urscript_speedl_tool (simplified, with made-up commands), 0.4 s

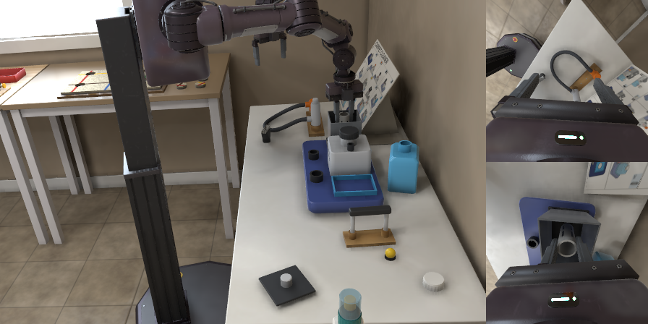R 277 714 1535, 0 100 0, 99 0 12, 35. L 56 604 1885, 1 100 0, 85 -1 52, 110. Base. Camera 872, -4 49 87, 100 8 0

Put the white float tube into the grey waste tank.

right: speedl(in_tool([-0.005, 0.001, 0.000, 0.00, 0.00, 0.00]), a=5)
right: rq_move(181)
left: speedl(in_tool([0.000, 0.000, 0.000, 0.00, 0.00, 0.00]), a=5)
left: rq_move(0)
set_base([0.000, 0.000, 0.000])
